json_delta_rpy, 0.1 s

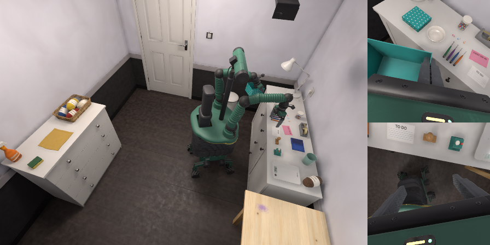R 398 -267 291, 0 0 -100, 0 -100 0, 110. L 471 154 281, 64 6 -76, 9 -100 0, 1. Base. Camera -512 -1204 1447, 8 66 -75, 99 -12 0

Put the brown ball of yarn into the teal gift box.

{"left": {"grip": 0.00}, "base": {"forward": -16.5, "left": -25.9, "turn_left": 2.3}}
